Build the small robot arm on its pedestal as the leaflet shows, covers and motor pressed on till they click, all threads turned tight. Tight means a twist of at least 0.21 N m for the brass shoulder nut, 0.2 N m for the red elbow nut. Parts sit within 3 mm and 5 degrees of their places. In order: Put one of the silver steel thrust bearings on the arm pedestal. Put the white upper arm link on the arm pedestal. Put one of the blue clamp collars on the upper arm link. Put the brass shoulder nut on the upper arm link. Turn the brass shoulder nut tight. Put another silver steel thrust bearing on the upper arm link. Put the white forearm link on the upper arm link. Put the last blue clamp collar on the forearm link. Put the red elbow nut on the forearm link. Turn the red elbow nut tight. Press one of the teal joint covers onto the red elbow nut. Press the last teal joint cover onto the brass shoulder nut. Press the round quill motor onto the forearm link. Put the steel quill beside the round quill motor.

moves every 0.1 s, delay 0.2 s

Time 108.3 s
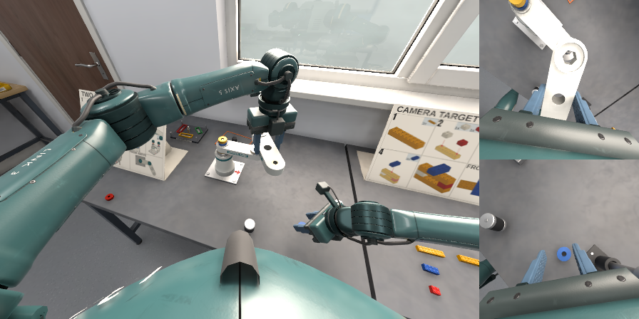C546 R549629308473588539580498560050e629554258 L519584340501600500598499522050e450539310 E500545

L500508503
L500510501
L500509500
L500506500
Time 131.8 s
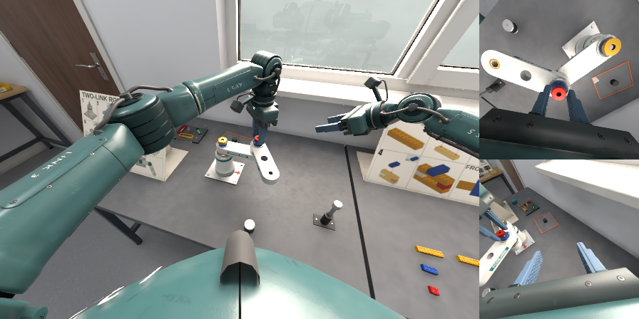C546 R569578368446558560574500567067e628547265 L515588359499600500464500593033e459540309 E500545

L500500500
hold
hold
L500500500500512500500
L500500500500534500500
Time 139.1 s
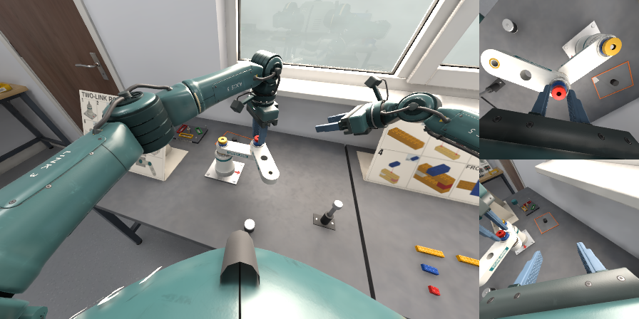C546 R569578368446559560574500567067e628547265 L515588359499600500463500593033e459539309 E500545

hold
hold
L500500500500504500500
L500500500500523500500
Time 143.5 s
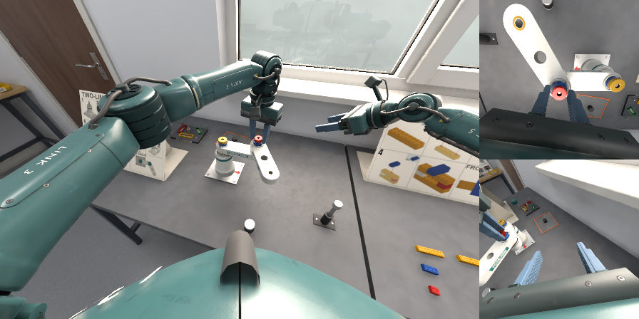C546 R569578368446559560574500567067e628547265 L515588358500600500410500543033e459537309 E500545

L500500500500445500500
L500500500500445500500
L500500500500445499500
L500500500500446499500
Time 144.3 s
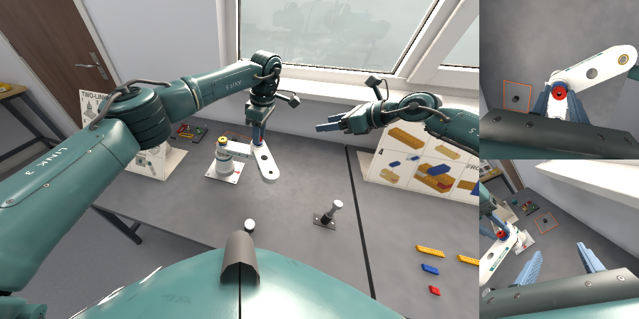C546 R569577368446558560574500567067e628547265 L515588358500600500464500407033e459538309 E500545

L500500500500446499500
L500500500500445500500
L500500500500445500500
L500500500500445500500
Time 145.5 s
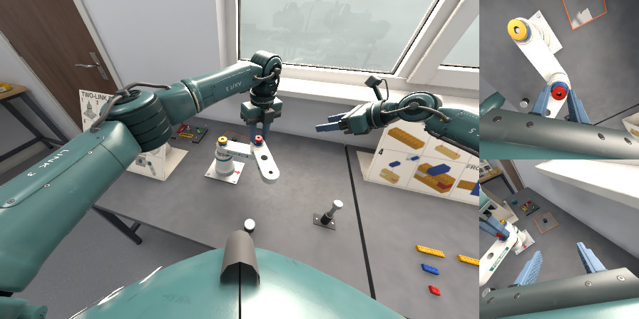C546 R569577368446559560574500567067e628547265 L515588359500600501586500551033e458539309 E500545

L499500500500446500500
L500500500500445500500
L500500499500445500500
L500500499500449499500
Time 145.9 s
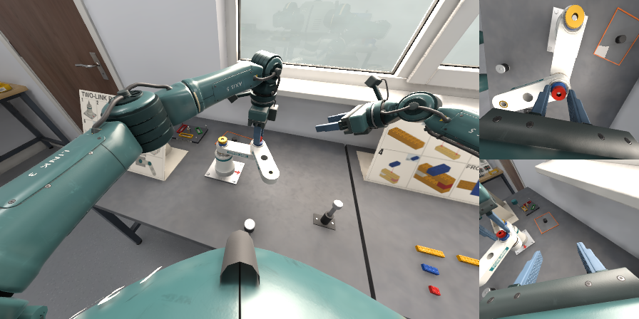C546 R569577368446559560574500567067e628547265 L515588359499600501522500598033e459539309 E500545

L500500500500468499500
L500500501500489500500
hold
L500500500500500500482
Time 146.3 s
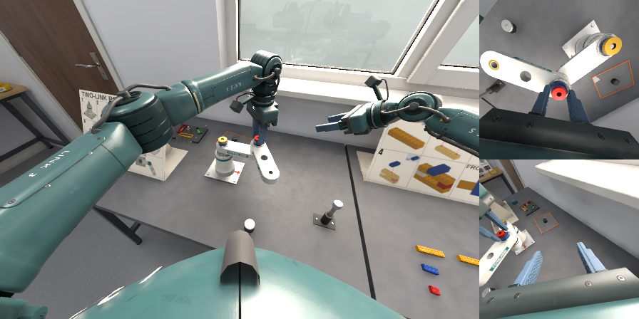C546 R569577368446559560574500567067e628547265 L515588359500600500463500593033e459539309 E500545

hold
hold
hold
L500500500500504500500
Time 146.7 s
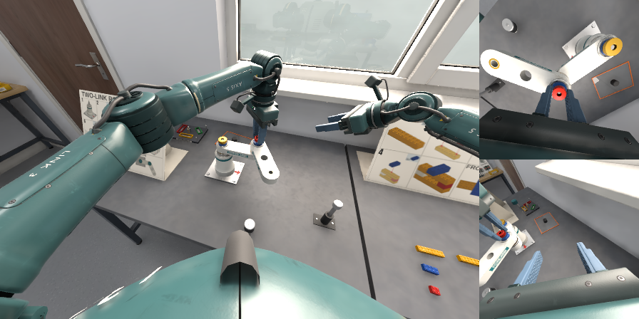C546 R569577368446558560574500567067e628547265 L515588358500600500463500593025e459539309 E500545

L500500500500523500500
L500500500500543500500
L500500500500553501500
L500500500500554501500
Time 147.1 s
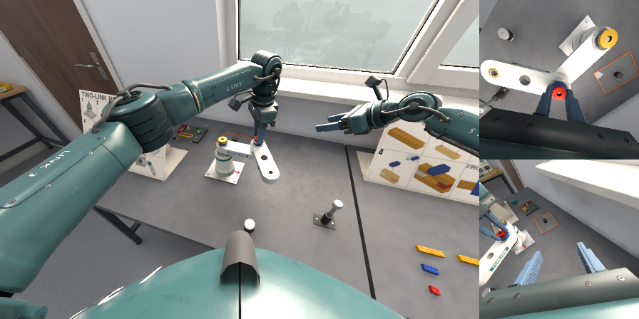C546 R569577368446558560574500567067e628547265 L515588358500600500486500599025e459539309 E500545

L500500500500555501500
L500500500500555500500
L500500500500555500500
L500500500500555500500
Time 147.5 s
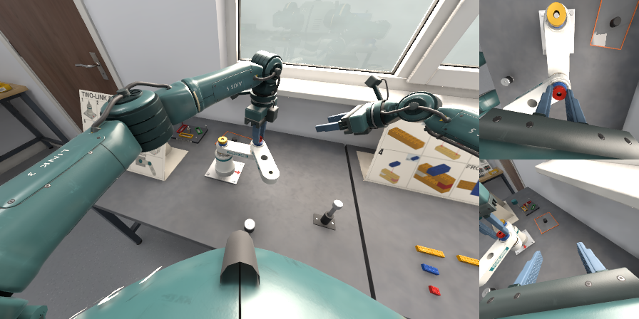C546 R569577368446559560574500567067e628547265 L515588358500600500563500578025e459539309 E500545

L500500500500555500500
L500500500500554501500
L500500500500555501500
L500500500500555500500
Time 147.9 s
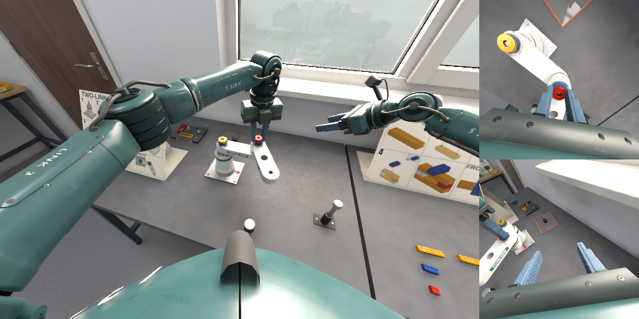C546 R569577368446559560574500567067e628547265 L515588358500600500600500507025e458538309 E500545

L500500500501555500500
L500500500501555500500
L500500500500555501500
L500500500500554501500
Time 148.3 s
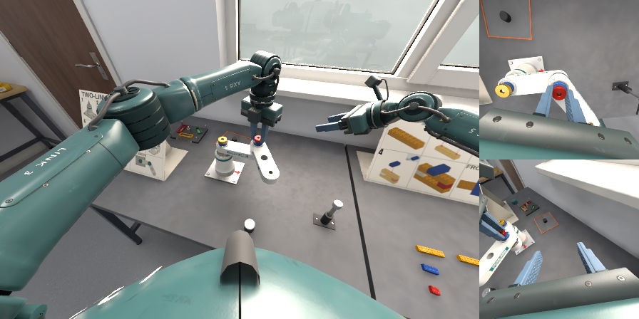C546 R569577368446559560574500567067e628547265 L515588358501600501573500431025e458538309 E500545

L500500500500554500500
L500500500500555500500
L500500500501555500500
L500500500501555500500
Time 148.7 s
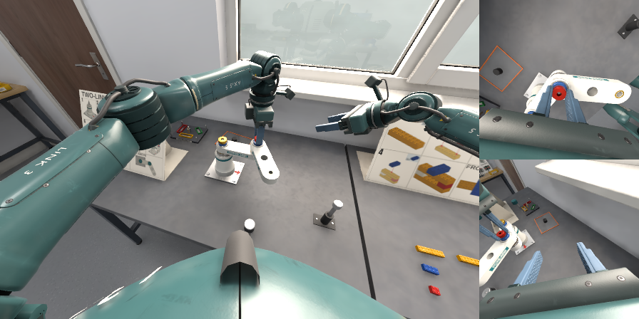C546 R569577368446559560574500567067e628547265 L515588358500600500490500401025e458537309 E500545

L500500500500555500500
L500500500500554500500
L500500500500555500500
L500500500500555500500
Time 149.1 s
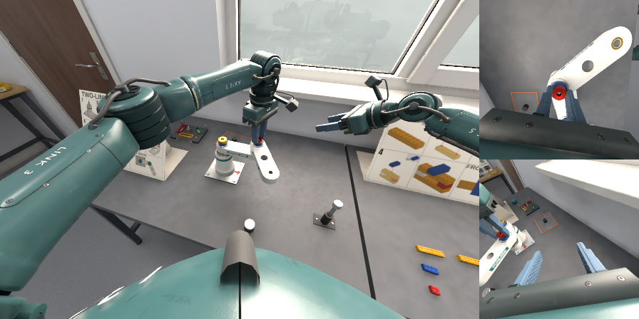C546 R569577368446558560574500567067e628547265 L515588358500600499426500432025e458537309 E500545

L500500500501555500500
L500500500501555500500
L500500500500555500500
L500500500500551501500
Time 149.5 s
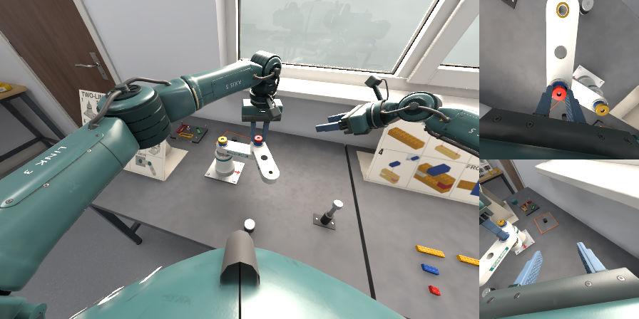C546 R569577368446559560574500567067e628547265 L515588358500600500400500508025e459537309 E500545

L500500500500532500500
hold
hold
hold
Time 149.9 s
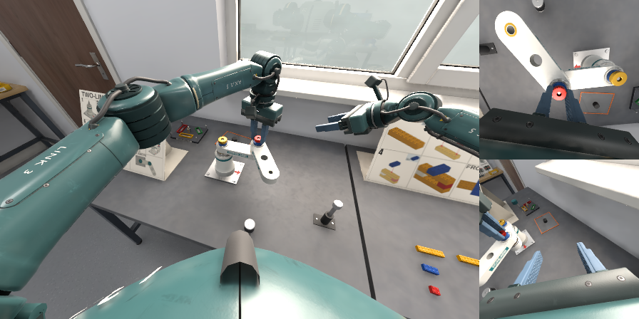C546 R569577368446559560574500567067e628547265 L515589358500600500422500562025e459537309 E500545

L500500500500500500510
L500500500500500500508
hold
hold
L500500500500488500500
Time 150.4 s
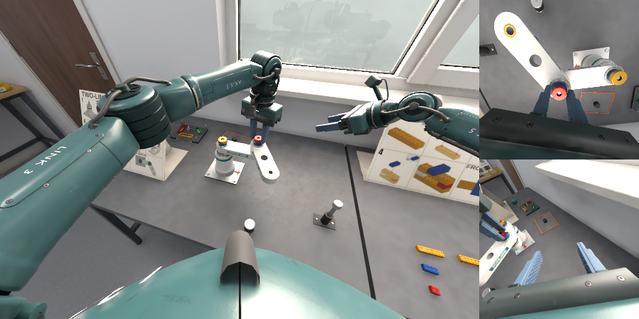C546 R569577368446558560574500567067e628547265 L515589358500600500422500562033e459537309 E500545

L500500500500466500500
L500500500500450500500
L500500500500446500500
L500500500500446500500
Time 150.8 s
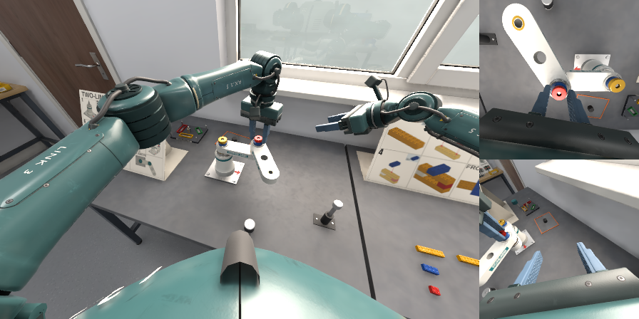C546 R569577368446559560574500567067e628547265 L515589358500600500409500543033e459537309 E500545

L500500500500446500500e499505500
L500500500500445500500
L500501500500445499500
L500500500500445499500
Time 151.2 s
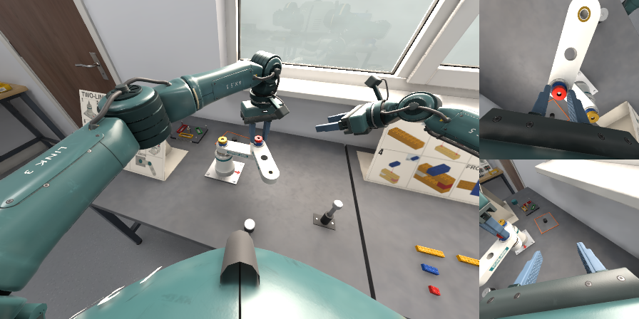C546 R569578368446558560574500567067e628547265 L515589358500600500407500463033e459538309 E500545

L500500500500445500500
L500500500500445500500
L501500500500446500500
L500500500500446500500
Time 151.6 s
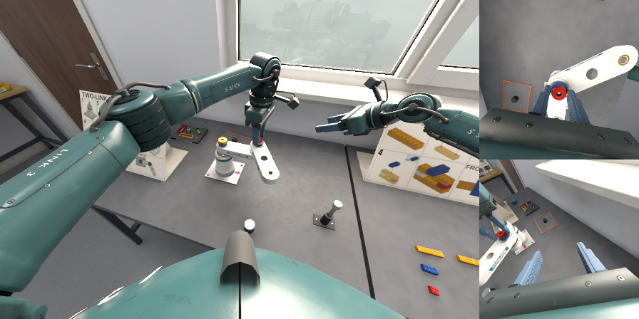C546 R569578368446559560574500567067e628547265 L515589358500600500474500403033e458539309 E500545

L500500500500445500500
L500500500500445499500
L500500500500445499500
L500500500500445500500
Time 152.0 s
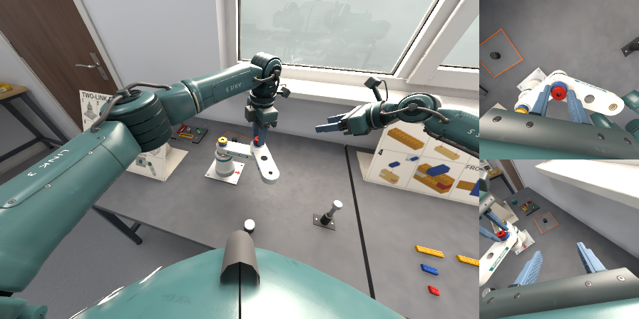C546 R569578368446559560574500567067e628547265 L515589358500600500544500410033e458539309 E500545

L500500500500446500500
L500500500500445500500
L500500501500445500500
L500500500500445500500
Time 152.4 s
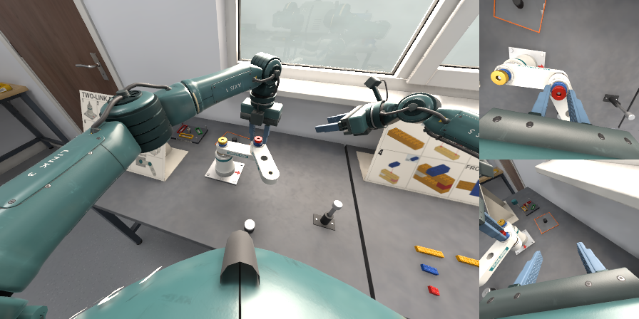C546 R568578368446558560574500567067e628547265 L515589358500600501595500470033e458539309 E500545

L500500500500445500500
L499500500500445500500
L500500500500446500500
L500500500500446500500
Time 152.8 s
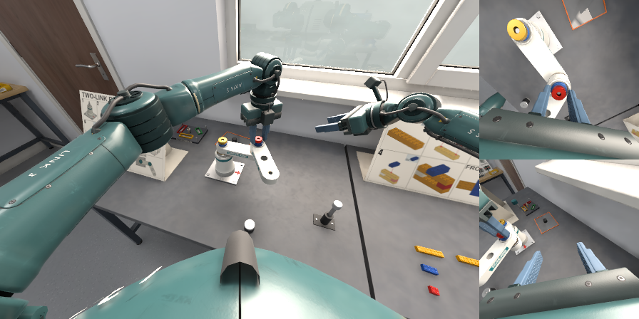C546 R568578368446558560574500567067e628547265 L515589359499600501586500550033e459539309 E500545

L500500499500445499500
L500500499500445499500
L500500500500445500500
L500500500500457500500
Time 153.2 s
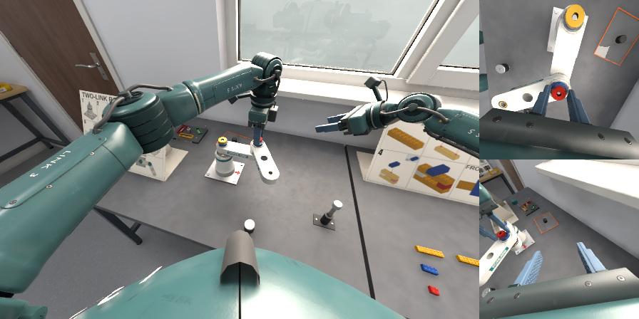C546 R568578368446558560574500567067e628547265 L515589358499600500522500598033e459540309 E500545

L500500500500480500500
hold
hold
L500500500500500500482
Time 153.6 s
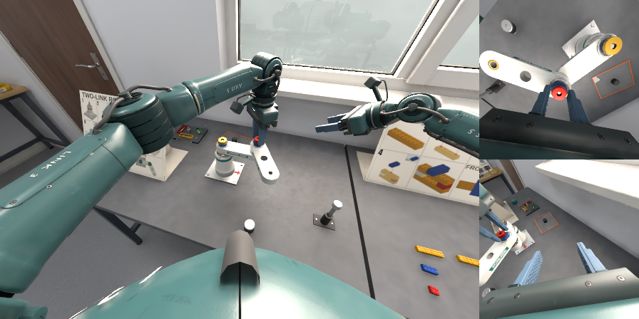C546 R568578368446558560574500567067e628547265 L515589358499600500464499593033e459540309 E500545

hold
hold
hold
L500500500500512500500
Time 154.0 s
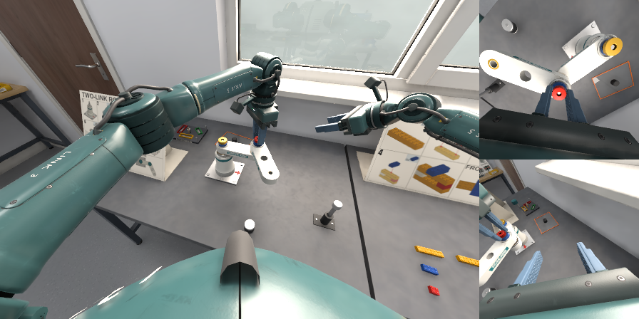C546 R569578368446558560574500567067e628547265 L515589358499600500464500593025e459540309 E500545

L500500500500534500500
L500500500500549500500
L500500500500554500500
L500500500500555500500
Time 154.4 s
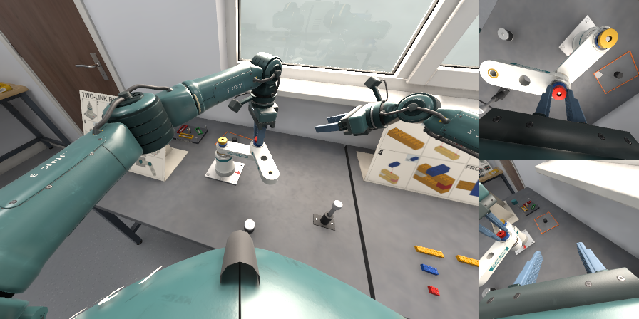C546 R569578368446558560574500567067e628547265 L515589358499600500487500599025e459540309 E500545

L500500500500555501500
L500500500500555501500
L500500500500555500500
L500500500500554500500
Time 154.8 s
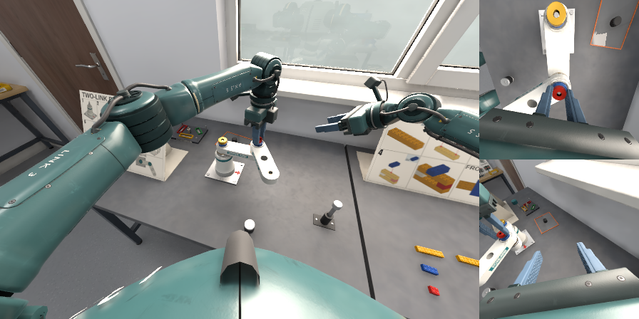C546 R569578368446559560574500567067e628547265 L515589358500600500563500578025e458539309 E500545

L500500500500554500500
L500500500500555500500
L500500500500555501500
L500500500501555501500
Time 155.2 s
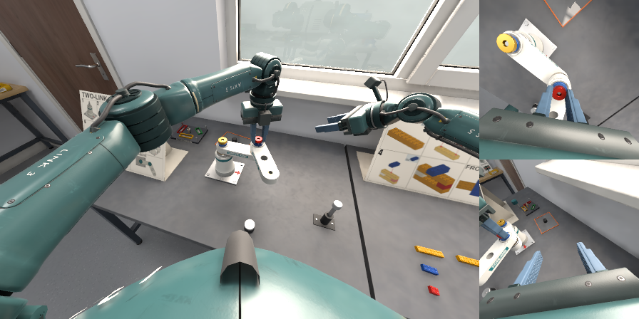C546 R569578368446558560574500567067e628547265 L515589358500600500600500507025e458539309 E500545

L500500500501555500500e499503501
L500500500500555500500
L500500500500555501500
L500500500500555501500
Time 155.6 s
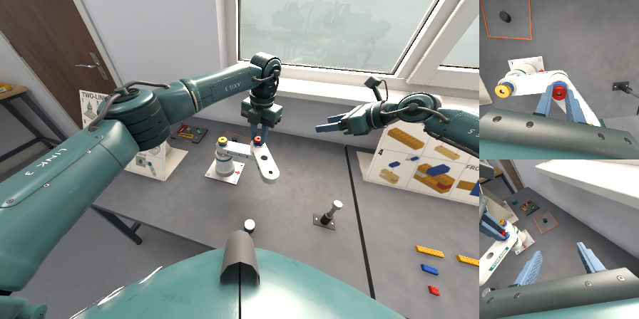C546 R569577368446559560574500567067e628547265 L515589358501600501573500431025e458538309 E500545

L500500500500555500500
L500500500500547500500
L500500500500533500500
R500500500 L500500500500494500500
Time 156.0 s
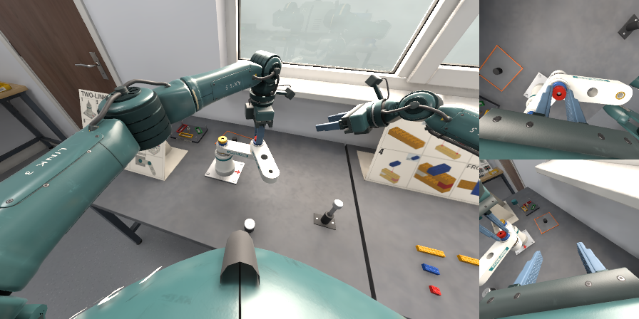C546 R569577368446558560574500567067e628547265 L515588358500600500500500400025e458538309 E500545

hold
hold
hold
hold
